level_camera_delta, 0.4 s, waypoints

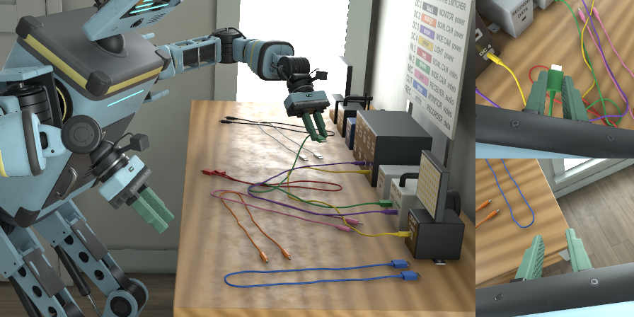R -114 526 1158, 70 71 -12, -18 0 -98, 30. L 235 544 1778, 32 71 -63, -89 0 -45, 20. Base. Camera 679, 1 33 94, 100 -4 0

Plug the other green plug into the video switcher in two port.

R500500500 L525471501499441500480 B500500500
